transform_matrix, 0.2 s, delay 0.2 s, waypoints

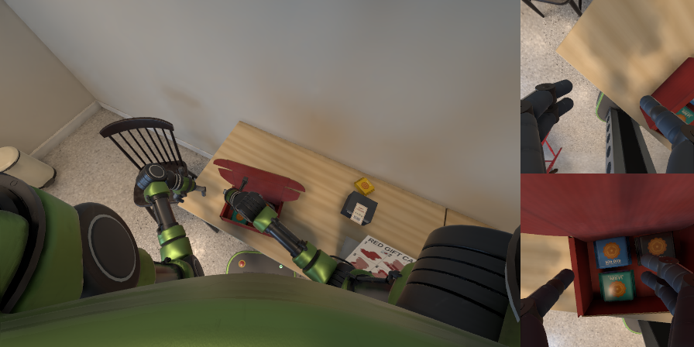R 385 105 963, 37 -4 -93, -28 -96 -7, 77, tips 0 -48 145, 12 46 146, -12 47 147. L 381 321 943, 0 0 -100, 26 -96 0, 78, tips 0 48 145, 12 -48 147, -12 -47 147. Base. Camera 94 5 1783, 44 3 -90, 7 -100 0
right matrix: 0.886 -0.279 0.371 0.385 -0.286 -0.958 -0.038 0.105 0.366 -0.073 -0.928 0.963; gripper: 0.077; thumb: 0.000 -0.048 0.145; index: 0.012 0.046 0.146; middle: -0.012 0.047 0.147
left matrix: 0.965 0.263 0.000 0.381 0.263 -0.965 -0.002 0.321 -0.001 0.002 -1.000 0.943; gripper: 0.078; thumb: 0.000 0.048 0.145; index: 0.012 -0.048 0.147; middle: -0.012 -0.047 0.147
base: 0.000 0.000 0.000

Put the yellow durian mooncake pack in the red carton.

right matrix: 0.872 -0.366 0.326 0.409 -0.369 -0.928 -0.056 0.107 0.322 -0.072 -0.944 1.069; gripper: 0.078; index: 0.012 0.047 0.146
left matrix: 0.965 0.262 0.001 0.381 0.262 -0.965 0.002 0.321 0.001 -0.002 -1.000 0.943; index: 0.012 -0.047 0.147
